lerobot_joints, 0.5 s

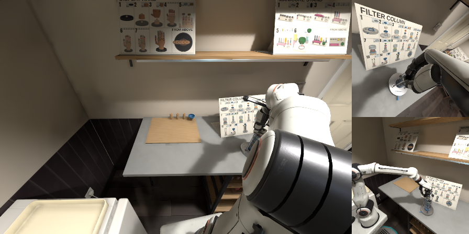R joints 46 -3 104 -19 48 -2, 456 -408 1113, 1 0 -100, 60 -80 1, 18, tips 21 47 177, 34 85 178, 9 86 178, -14 57 94, -30 55 85. Torso joints 469. Base. Camera 27 140 1553, 81 -14 -57, -17 -99 0
{"j1.pos": 46.4, "j2.pos": -3.1, "j3.pos": 104.3, "j4.pos": -18.7, "j5.pos": 48.3, "j6.pos": -2.3, "grip.pos": 13, "thumb_x.pos": 20.9, "thumb_y.pos": 46.9, "thumb_z.pos": 176.7, "index_x.pos": 33.9, "index_y.pos": 85.4, "index_z.pos": 178.1, "middle_x.pos": 9.1, "middle_y.pos": 86.5, "middle_z.pos": 178.5, "ring_x.pos": -14.0, "ring_y.pos": 56.9, "ring_z.pos": 93.9, "little_x.pos": -30.1, "little_y.pos": 55.4, "little_z.pos": 84.5, "t1.pos": 468.7, "forward.pos": 0.0, "left.pos": 0.0, "turn_left.pos": 0.0}

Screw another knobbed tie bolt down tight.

{"j1.pos": 35.8, "j2.pos": 2.1, "j3.pos": 98.8, "j4.pos": -54.1, "j5.pos": 70.0, "j6.pos": 46.7, "grip.pos": 2, "thumb_x.pos": 21.7, "thumb_y.pos": 48.6, "thumb_z.pos": 176.1, "index_x.pos": 33.0, "index_y.pos": 84.0, "index_z.pos": 177.9, "middle_x.pos": 8.2, "middle_y.pos": 83.1, "middle_z.pos": 177.4, "ring_x.pos": -14.1, "ring_y.pos": 57.8, "ring_z.pos": 94.0, "little_x.pos": -29.8, "little_y.pos": 55.4, "little_z.pos": 84.0, "t1.pos": 468.6, "forward.pos": 0.0, "left.pos": 0.1, "turn_left.pos": 0.0}
